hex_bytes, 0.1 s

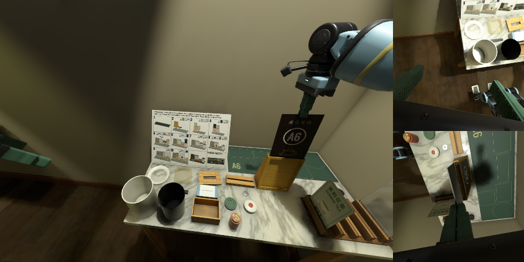R 357 242 404, 4 99 -13, 12 12 99, 0. L -388 239 224, 19 91 37, 89 -1 -45, 110. Base. Camera 632, 0 62 79, 100 0 0

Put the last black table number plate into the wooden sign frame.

7C78068837FA840811FF1800800800800800800000800800800
